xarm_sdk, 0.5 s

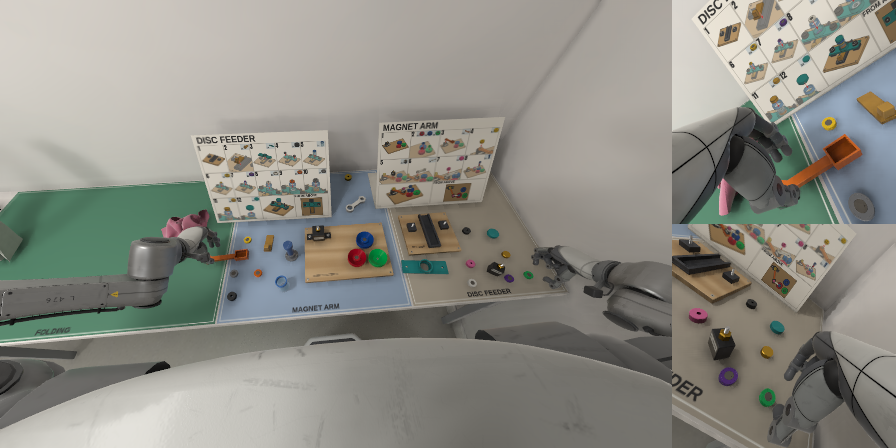R 316 -646 43, 0 0 -100, 100 -1 0, 21, tips 15 25 122, 17 77 124, 7 47 80, -11 43 71. L 465 354 52, 0 0 -100, -100 -7 0, 39, tips 14 -23 134, 26 -78 135, 7 -79 135, -11 -43 72. Base. Head -5 57. Camera 122 -7 694, 54 -5 -84, -9 -100 0
right.set_servo_cartesian([316.1, -645.8, 43.1, -179.9, 0.0, 89.6])
right.set_gripper_position(172)
right.move_thumb(15.4, 24.6, 122.2)
right.move_index(17.2, 76.8, 123.6)
right.move_middle(7.1, 46.8, 80.1)
right.move_ring(-10.7, 43.1, 71.1)
left.set_servo_cartesian([465.2, 354.1, 52.0, -179.9, 0.1, -86.2])
left.set_gripper_position(321)
left.move_thumb(14.1, -23.1, 134.0)
left.move_index(25.7, -78.3, 135.3)
left.move_middle(6.7, -78.6, 134.9)
left.move_ring(-10.8, -43.5, 71.7)
base.move(0.0, 0.0, 0.0)
head.move(-5.0, 57.0)

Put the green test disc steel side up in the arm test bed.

right.set_servo_cartesian([319.5, -642.9, 10.5, -179.9, 0.0, 89.6])
right.set_gripper_position(170)
right.move_thumb(15.0, 24.2, 122.1)
right.move_index(16.9, 76.1, 123.8)
right.move_middle(7.1, 46.7, 80.0)
right.move_ring(-10.8, 43.0, 71.6)
left.set_servo_cartesian([465.2, 354.2, 52.0, -179.9, 0.1, -86.2])
left.set_gripper_position(323)
left.move_thumb(14.0, -22.8, 134.8)
left.move_index(25.8, -78.6, 135.3)
left.move_middle(6.7, -78.7, 134.9)
left.move_ring(-10.8, -44.2, 71.3)
